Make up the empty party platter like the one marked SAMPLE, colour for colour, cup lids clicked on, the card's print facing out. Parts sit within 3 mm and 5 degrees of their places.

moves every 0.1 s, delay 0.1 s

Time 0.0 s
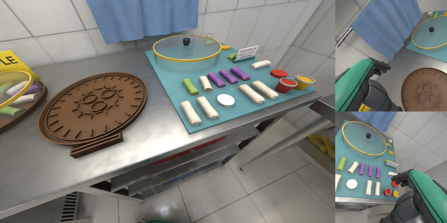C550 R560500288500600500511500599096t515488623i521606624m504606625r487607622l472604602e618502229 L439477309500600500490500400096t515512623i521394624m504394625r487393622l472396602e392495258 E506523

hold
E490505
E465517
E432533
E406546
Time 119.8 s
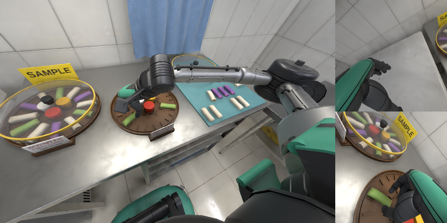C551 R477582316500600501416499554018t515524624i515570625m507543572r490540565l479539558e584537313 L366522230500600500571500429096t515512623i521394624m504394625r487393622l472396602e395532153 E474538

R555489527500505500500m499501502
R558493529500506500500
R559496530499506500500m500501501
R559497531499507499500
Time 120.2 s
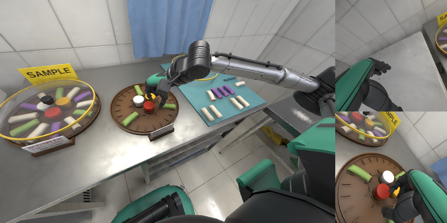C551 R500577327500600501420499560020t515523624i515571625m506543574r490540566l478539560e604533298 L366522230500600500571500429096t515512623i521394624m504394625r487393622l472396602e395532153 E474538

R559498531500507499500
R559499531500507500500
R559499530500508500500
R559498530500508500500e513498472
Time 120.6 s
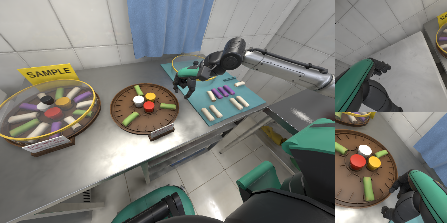C551 R526576340500600501427499568020t515522624i515572625m506544574r490540566l478539560e617530280 L366522230500600500571500429096t515512623i521394624m504394625r487393622l472396602e395532153 E474538

R559498531500508500500
R559498531500509500500
R560499531500509499500
R560499531500508499500
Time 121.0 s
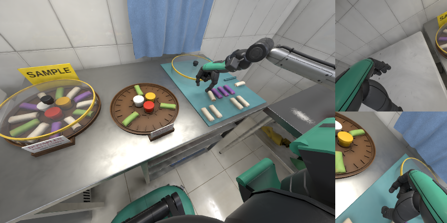C552 R552576353500600501436499577020t515522624i515572625m506544574r490540566l478539560e622528269 L366522230500600500571500429096t515512623i521394624m504394625r487393622l472396602e395532153 E474538

R560500531500508499500
R559501531500508500500e499503504
R559503531500507500500e498505507
R559505531500507499500
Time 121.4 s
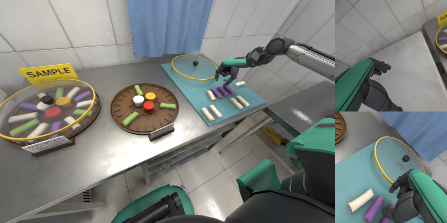C551 R578576366500600500445500584020t515522624i515572625m506544574r490540566l478539560e622528268 L366522230500600500571500429096t515512623i521394624m504394625r487393622l472396602e395532153 E474538

R560508530500506499500
R558510530501506499500
R554510528501505499500
R547509525501504499500
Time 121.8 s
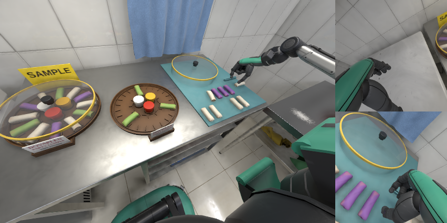C551 R604579379500600499453501588020t515522624i515572625m506544574r490540566l478539560e619530275 L366522230500600500571500429096t515512623i521394624m504394625r487393622l472396602e395532153 E474538

R535507519
R523505513501502499500
R511503506
hold
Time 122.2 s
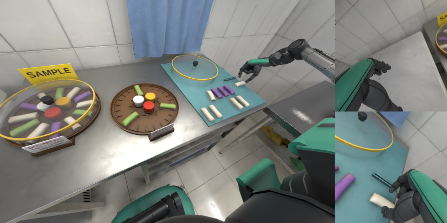C552 R620582387500600500457500590020t515522624i515572625m506544574r490540566l478539560e614531285 L366522230500600500571500429096t515512623i521394624m504394625r487393622l472396602e395532153 E474538

R500500500500500500500
hold
hold
R500505501
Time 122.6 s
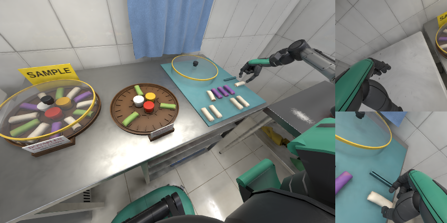C551 R621583388501600500457500590020t515522624i515572625m506544574r490540566l478539560e614531286 L366522230500600500571500429096t515512623i521394624m504394625r487393622l472396602e395532153 E474538

R500511501
R500515500500500499500
R500515500
R500512500
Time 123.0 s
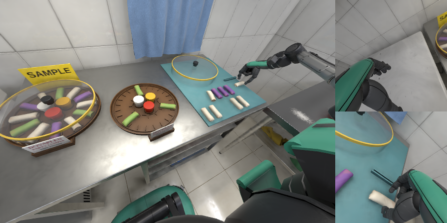C551 R621587388501600500457501590020t515522624i515572625m506544574r490540566l478539560e613532286 L366522230500600500571500429096t515512623i521394624m504394625r487393622l472396602e395532153 E474538

R500508500500501500500t500503500i500497500
R500506500t500505500i500495500
R500505500
Rt500504500i500495500
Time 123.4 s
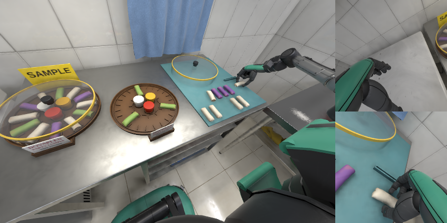C551 R621591388502600500458501591017t515525624i515569625m506544574r490540566l478539560e613533287 L366522230500600500571500429096t515512623i521394624m504394625r487393622l472396602e395532153 E474538

Rt500504500i500495500
Rt499504500i500495500
Rt499499500
Rt500504499i501494498m500500499
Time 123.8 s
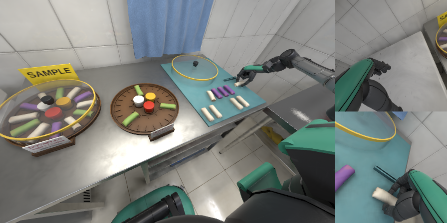C551 R621591388501600500458500591011t515529625i515566626m506544574r490540566l478539560e613533287 L366522230500600500571500429096t515512623i521394624m504394625r487393622l472396602e395532153 E474538

Rt501510497i501489496m500500497r500500497l500500498
Rt502515496i502486496l501500497
Rm500500497r500500497
R500501500m500500497r500500497l501501498
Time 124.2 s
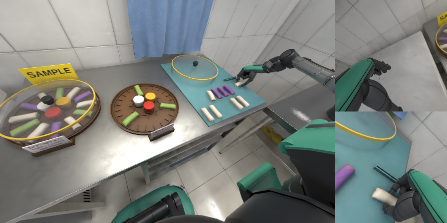C551 R621591388502600500458501591010t515529624i515564625m506544572r490540564l479540558e613533287 L366522230500600500571500429096t515512623i521394624m504394625r487393622l472396602e395532153 E474538

Ri502487496m500500497r500500497l501500498
Rm500500497r500500497l500500498
hold
R500499500m500500497r500501497l500500498
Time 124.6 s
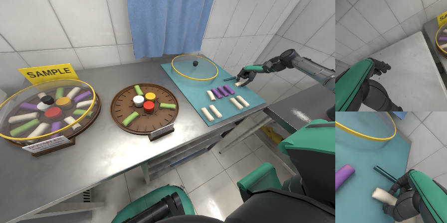C551 R621591388502600500458501591010t515529624i515563625m506544568r490540560l479540555e613533287 L366522230500600500571500429096t515512623i521394624m504394625r487393622l472396602e395532153 E474538

R500491499
R497481499m500500497r500501498l500501498
R488476495
R476478491m500501498r499501498l500501498
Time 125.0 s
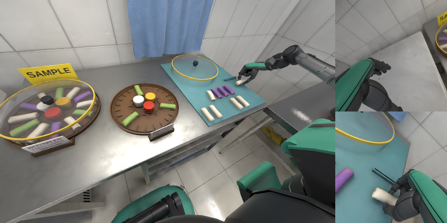C552 R620586388502600500458501591010t515529624i515563625m506544565r490541558l479540553e614532286 L366522230500600500571500429096t515512623i521394624m504394625r487393622l472396602e395532153 E474538

R462480485
R450482481
R443484478e510498481
R440485477499499501500e506500486
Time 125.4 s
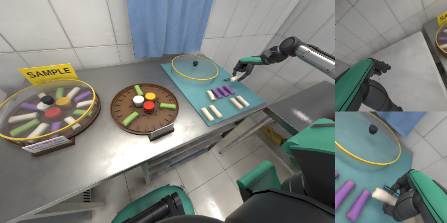C551 R602578381502600500458500591010t515529624i515563625m506545564r490542556l478541551e618530277 L366522230500600500571500429096t515512623i521394624m504394625r487393622l472396602e395532153 E474538

R438487477e504500491
R438489477
R438493476
R438498476499499500500
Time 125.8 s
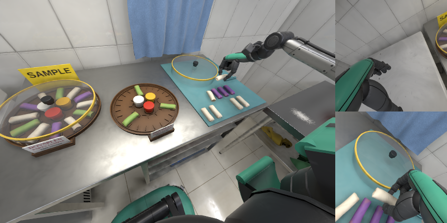C551 R575573372501600500458500591010t515529624i515563625m506545564r490542556l478541551e620529273 L366522230500600500571500429096t515512623i521394624m504394625r487393622l472396602e395532153 E474538

R438501477
R438505477
R438508477500499501500
R439512477
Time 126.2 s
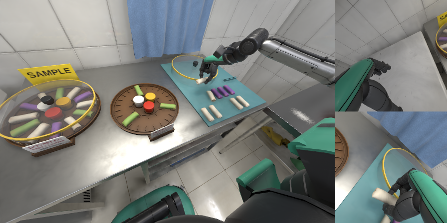C551 R548574362501600500457500590010t515529624i515563625m506545564r490542556l478541551e618529277 L366522230500600500571500429096t515512623i521394624m504394625r487393622l472396602e395532153 E474538

R440514477
R441516478
R445515480
R452514482e474507530
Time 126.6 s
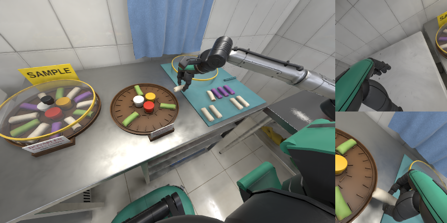C551 R522580352501600500456500590010t515529624i515563625m506545564r490542556l478541551e611532290 L366522230500600500571500429096t515512623i521394624m504394625r487393622l472396602e395532153 E474538

R464510486e478504523
R476507490e485503515
R488504495
hold
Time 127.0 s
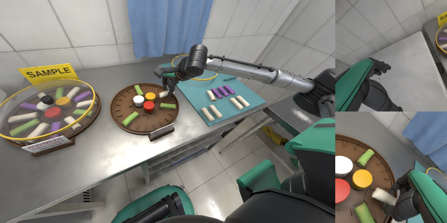C552 R508584347501600501456500590010t515529624i515563625m506545564r490542556l478541551e602535300 L366522230500600500571500429096t515512623i521394624m504394625r487393622l472396602e395532153 E474538

hold
hold
hold
R500506500
R500511499500501500500
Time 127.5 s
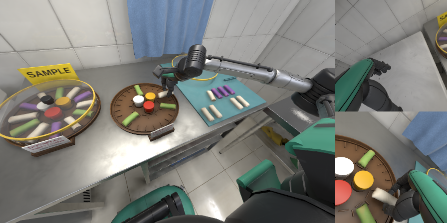C552 R508584347500600501456500590010t515529624i515563625m506545564r490542556l478541551e601535300 L366522230500600500571500429096t515512623i521394624m504394625r487393622l472396602e395532153 E474538

R500513499
R500512500
R500509500t502515495i502488496m500500499r500502500l500501500
R500506500t501511497i501491498r500501500
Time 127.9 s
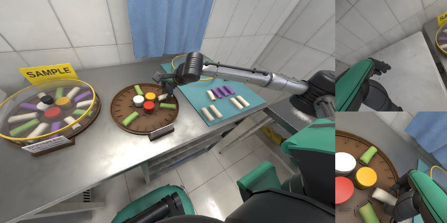C552 R508589347500600501457500590010t515529624i515563625m506545564r490542556l478541551e601536301 L366522230500600500571500429096t515512623i521394624m504394625r487393622l472396602e395532153 E474538

R500504500t500504499i500497499m500501500l501500500
R501503500t500499500i500499500m500500501r500499500l500499500
Rt500498500i500501500
R501502499t500498500i500502500
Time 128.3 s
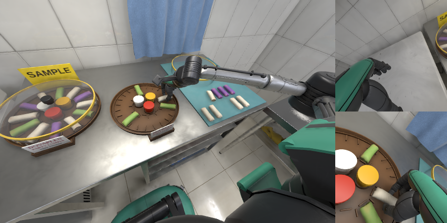C551 R508591347500600501457499590012t516528624i515564625m506545563r490542556l478541551e601537301 L366522230500600500571500429096t515512623i521394624m504394625r487393622l472396602e395532153 E474538

Rt500498500i500503500
Rt500496500i500505500
Rt500495500i500505500
Rt500495500i500505500
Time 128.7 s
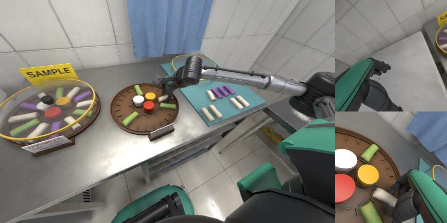C551 R508592347500600501457499590015t516526624i515566625m506545564r490542556l478541551e601537301 L366522230500600500571500429096t515512623i521394624m504394625r487393622l472396602e395532153 E474538

R501499500t500495500i500505500
R501491499
R502482500t500499501i500503501
R509479500500502500500t500501501i500499501m500499505r500498503l501500501
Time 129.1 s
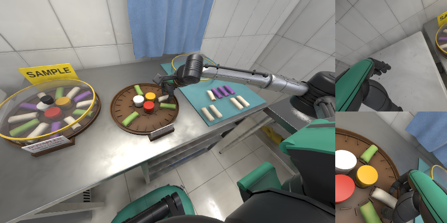C552 R508589347500600501457500590022t515521624i515571625m506545564r490542556l478541551e602536300 L366522230500600500571500429096t515512623i521394624m504394625r487393622l472396602e395532153 E474538

R518483500500505500500t500502500i499500500m500499511r500498510l501498509
R530489501500510500500t500501500m500499509r500499509l501498508
R540495502500514500500
R547498503500519500500
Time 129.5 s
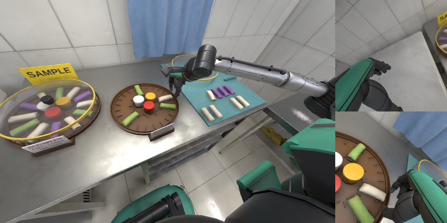C552 R518583347500600501467499594020t516523624i515572625m506543573r490540565l478539559e606534296 L366522230500600500571500429096t515512623i521394624m504394625r487393622l472396602e395532153 E474538

R551498503500523500500i500499500r500500501
R551498502500525499500
R549498502499525499500
R546498502499525500500
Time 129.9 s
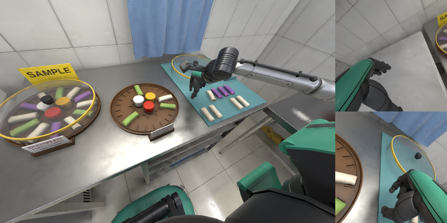C551 R540582348500600501500499600020t516522625i515572625m506543574r490540566l479539559e615531284 L366522230500600500571500429096t515512623i521394624m504394625r487393622l472396602e395532153 E474538

R545498503500526500500
R544499503500526499500
R543499502500526499500e505500489
R544500502500525499500e505501488
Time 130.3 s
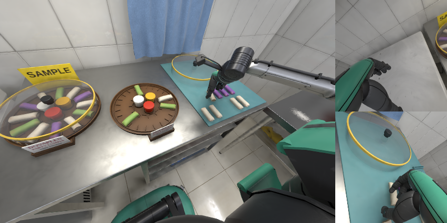C552 R559581349500600501538499593020t516522625i515571625m506543574r490540566l479539559e619529275 L366522230500600500571500429096t515512623i521394624m504394625r487393622l472396602e395532153 E474538

R545499503500525499500e504501490
R546500503499526499500
R548500503499526500500
R550501502500524500500
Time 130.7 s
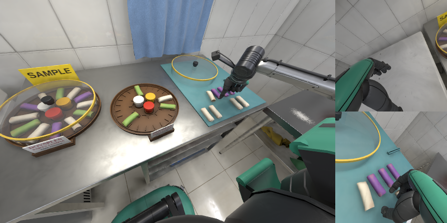C551 R579582350501600500570499572020t516522625i515571625m506543574r490540566l479539559e621529271 L365522230500600500571500429096t515512623i521394624m504394625r487393622l472396602e395532153 E474538

R550500502500523499500
R547500503500519499500
R540500503500515499500
R531500502500510499500
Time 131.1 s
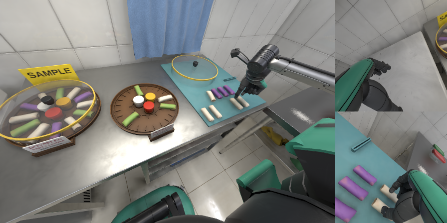C551 R602582351501600500590499544020t516522625i515571625m506543574r490540566l479539559e623528266 L365522230500600500571500429096t515512623i521394624m504394625r487393622l472396602e395532153 E474538

R521500501500506500500
R511500500
hold
hold
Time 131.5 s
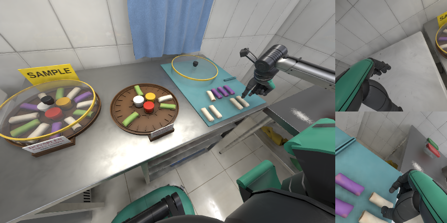C551 R607582351501600500592499539020t516522625i515571625m506543574r490540566l479539559e623528264 L365522230500600500571500429096t515512623i521394624m504394625r487393622l472396602e395532153 E474538

hold
R500506500
R500512501
R500515501500500499500
R500515501
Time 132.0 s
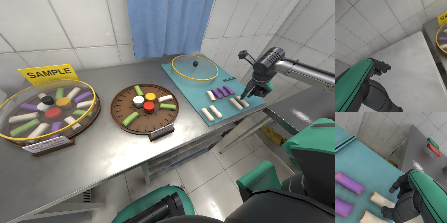C551 R607585351501600500592499540020t516522625i515571625m506543574r490540566l479539559e623528265 L365522230500600500571500429096t515512623i521394624m504394625r487393622l472396602e395532153 E474538

R500513500
R500510500t499503500i500498500
R500506500t499506500i500496500
R500504500i500496500
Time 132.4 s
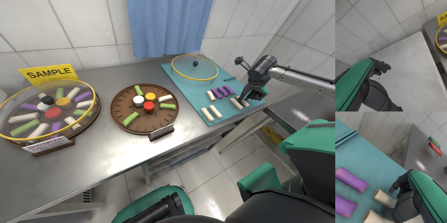C551 R608590352502600500592499540019t515523625i515571625m506543574r490540566l479539559e623528266 L366522230500600500571500429096t515512623i521394624m504394625r487393622l472396602e395532153 E474538

Rt500505500i500496500
Rt500506500i500496500
R501502500500500500500i500495500
Rt500507499i500495500
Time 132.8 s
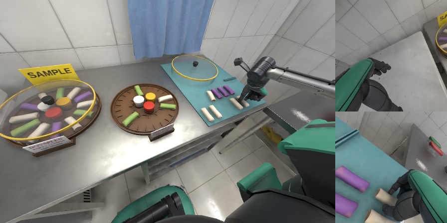C551 R607591352501600500592499540012t515528625i515567625m506543574r490540566l479539559e623528266 L366522230500600500571500429096t515512623i521394624m504394625r487393622l472396602e395532153 E474538

Rt501506498i501497499
Rt501511497i501492498m500500498r500501498l500500499
Rt502516495i502487496m500500497r500500497l501500497
Ri502486496m500500497r500500497
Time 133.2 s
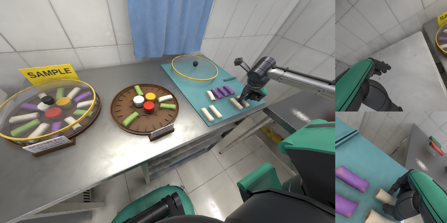C551 R608591352501600500592499540010t515530625i515565625m506544573r490540566l478539559e623528266 L366522230500600500571500429096t515512623i521394624m504394625r487393622l472396602e395532153 E474538

Rt502516496m500500497r500500497l501501497
Rm500500497r500500497
Ri502486496m500500497r500500497l500500498
Rm500500497r500500497l500500498
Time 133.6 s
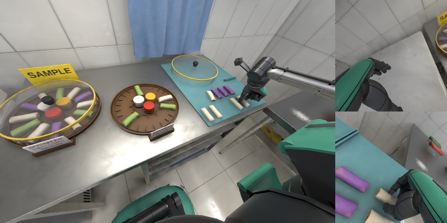C551 R608591352501600501592498540009t515531625i515565625m507544569r490540562l479540555e623528266 L366522230500600500571500429096t515512623i521394624m504394625r487393622l472396602e395532153 E474538

R500501499
R500492499m500500497r500501497l500501498
R498481500
R489476500500498500500
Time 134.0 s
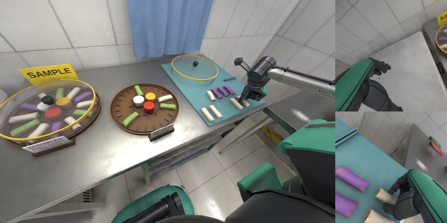C551 R607590351501600500592499540009t515531625i515565625m507544566r490540559l479540553e623527266 L365522230500600500571500429096t515512623i521394624m504394625r487393622l472396602e395532153 E474538

R477477499500495500500t501514495m500501498r500501499l500501499e499503504
R462482499500492500500e497506511
R450487498500489500500
R441490497500485500500r499501499
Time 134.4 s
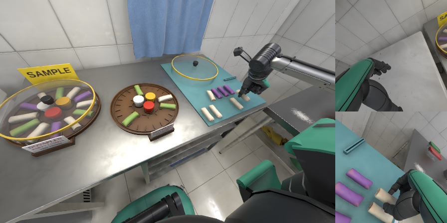C551 R598580351501600501589499546009t515531624i515565625m507545563r490542557l478541552e622528268 L366522230500600500571500429096t515512623i521394624m504394625r487393622l472396602e395532153 E474538

R436493495499482500500
R434495494499479500500
R433496493500477500500
R434497491500476500500
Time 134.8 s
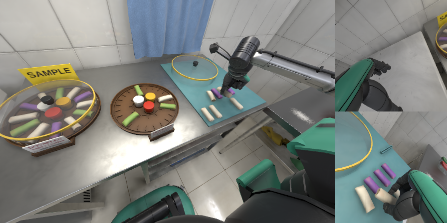C551 R567577349502600501571498570009t515531624i515565625m507545563r490542556l478541551e617530281 L366522230500600500571500429096t515512623i521394624m504394625r487393622l472396602e395532153 E474538

R434497490500475501500
R435497489500474501500
R435497487500474501500
R435497486500474501500e474502530
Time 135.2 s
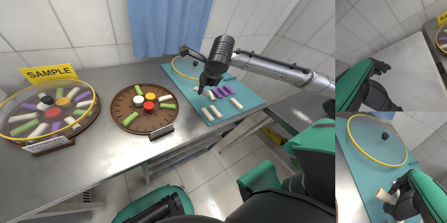C551 R542576346501600501545498589009t515531624i515565625m507545563r490542556l478541551e610532291 L366522230500600500571500429096t515512623i521394624m504394625r487393622l472396602e395532153 E474538

R435497485500473500500
R435497484500474500500
R436499482499475501500
R436500481499476501500e460502526
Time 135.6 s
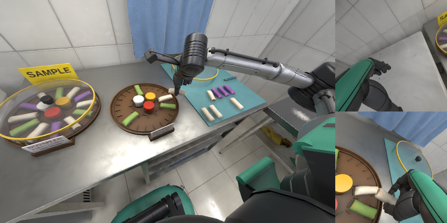C552 R513575339501600502507498600009t515531624i515565625m507545563r490542556l478541551e597533305 L366522230500600500571500429096t515512623i521394624m504394625r487393622l472396602e395532153 E474538

R437501480500478501500e457501523
R438506479500480501500e454504520
R440511479500482501500e454507517
R447517481500486501500e457509512
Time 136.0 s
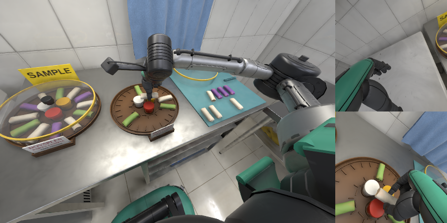C551 R486576331501600501474499597009t515531624i515565625m507545563r490542556l478541551e578535315 L365522230500600500571500429096t515512623i521394624m504394625r487393622l472396602e395532153 E474538

R456518484500489501500e462509507
R469515488500493501500e473507504
R480512492500496501500t501514496i502485495
R491507497
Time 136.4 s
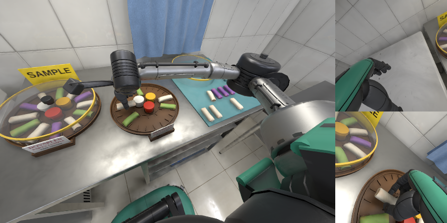C551 R466583323501600501457500590009t515531624i515565625m507545563r490542556l478541551e561538319 L366522230500600500571500429096t515512623i521394624m504394625r487393622l472396602e395532153 E474538

R497502499
R500500500
hold
hold
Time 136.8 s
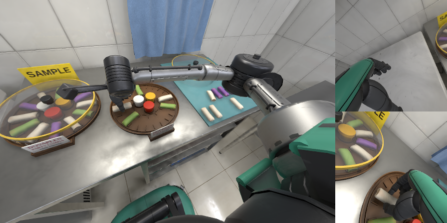C552 R464584322500600501456499590009t515531624i515565625m507545563r490542556l478541551e559539319 L366522230500600500571500429096t515512623i521394624m504394625r487393622l472396602e395532153 E474538

hold
hold
R501499501
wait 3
R500505500500501500500
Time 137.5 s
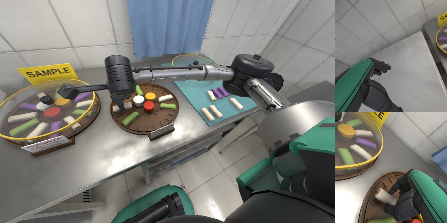C552 R464584322500600501456499590009t515531624i515565625m507545563r490542556l478541551e559539319 L366522230500600500571500429096t515512623i521394624m504394625r487393622l472396602e395532153 E474538

R500510500
R500512499500501500500
R500511500
R500509500500501500500
